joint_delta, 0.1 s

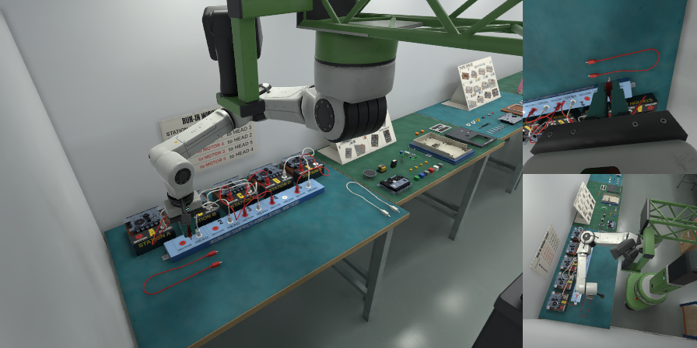R joints 8 78 -106 104 -111 79 -76, 636 293 195, 10 0 -99, 5 100 0, 12. Torso joints 537. Base. Camera -74 448 812, 73 -43 -53, -54 -84 -5

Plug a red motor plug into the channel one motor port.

R479537480493396509531488 B500500500
